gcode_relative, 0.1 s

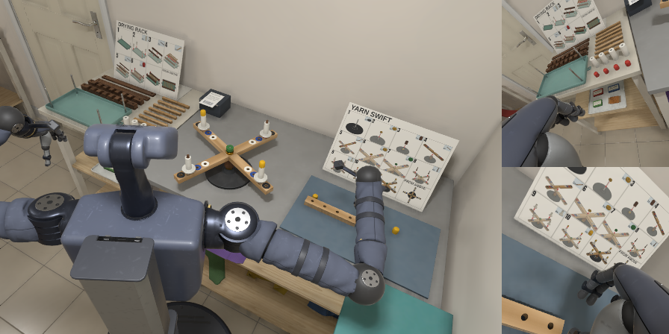R 336 -649 129, -1 1 -100, 78 -63 -1, 37, tips 15 21 124, 24 73 125, 6 73 125, -10 40 66, -21 39 60. L 380 372 242, 0 0 -100, -100 0 0, 96, tips 15 12 123, 21 -106 124, 4 -106 125, -13 -107 122, -28 -104 102. Base. Camera -444 -218 1009, 72 -4 -69, 1 -100 7

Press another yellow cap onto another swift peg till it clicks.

T1 G91 G1 X-5.9 Y-21.3 Z-6.2 A-0.1 B0.0 C-1.5 S37.4
